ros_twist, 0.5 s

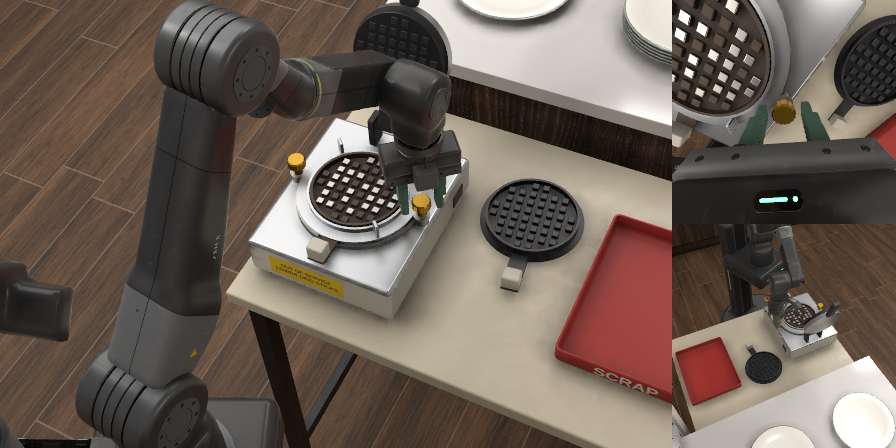R 459 -329 888, 0 0 -100, 25 -97 0, 42. Base. Camera -493 -367 2047, 61 11 -78, 6 -99 -9

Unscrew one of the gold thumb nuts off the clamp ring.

twist: {linear: {x: 0.000, y: -0.001, z: -0.001}, angular: {x: 0.00, y: 0.01, z: -1.07}}
gripper: {position: 0.019}
cmd_vel: {linear: {x: 0.000, y: 0.000}, angular: {z: 0.000}}
